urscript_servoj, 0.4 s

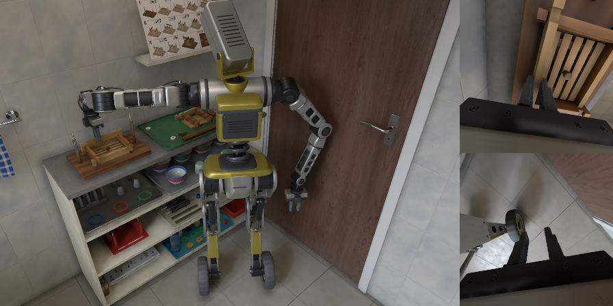R joints 16 44 -112 69 0 -22 106, 80 -331 466, 0 0 -100, 0 -100 0, 30. L joints 71 114 -91 90 98 -72 -80, 194 638 906, 0 0 -100, -82 -57 0, 11. Torso joints 414. Base. Camera -1273 161 1743, 83 -9 -55, -11 -99 0
servoj([0.2765, 0.7747, -1.9568, 1.1997, -0.0055, -0.3884, 1.8488]) # right
rq_move(185) # right
servoj([1.2414, 1.9849, -1.5822, 1.5682, 1.7040, -1.2614, -1.4026]) # left
rq_move(230) # left
set_torso([0.414])
set_base([0.000, 0.000, 0.0000])

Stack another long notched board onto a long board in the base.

servoj([0.2767, 0.7752, -1.9570, 1.2012, -0.0054, -0.3894, 1.8486]) # right
servoj([1.2443, 1.9912, -1.5904, 1.5713, 1.7144, -1.2549, -1.4330]) # left
rq_move(255) # left
set_base([0.000, 0.000, 0.0002])
